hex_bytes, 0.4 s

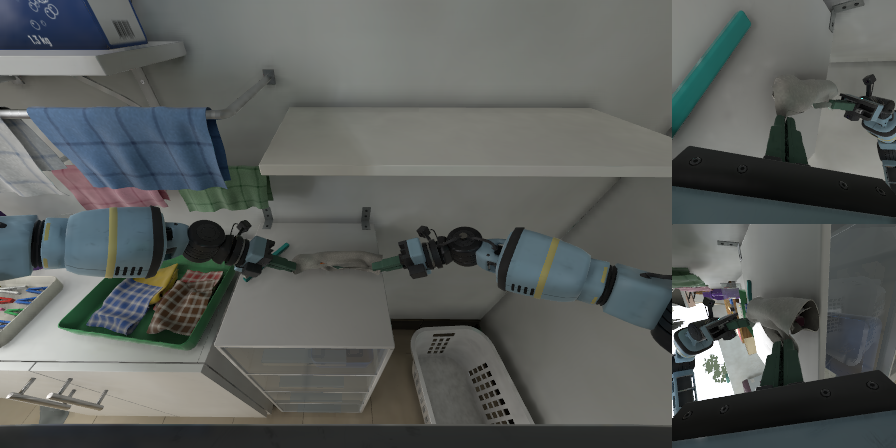R 109 479 350, -88 47 7, 47 87 14, 2. L -119 476 350, 78 62 14, 63 -76 -16, 2. Base. Head 0 43. Camera 1397, 0 68 73, 100 0 0

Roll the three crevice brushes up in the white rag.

896825817800800800F338917E081D80280D7F1FFF800800800800800
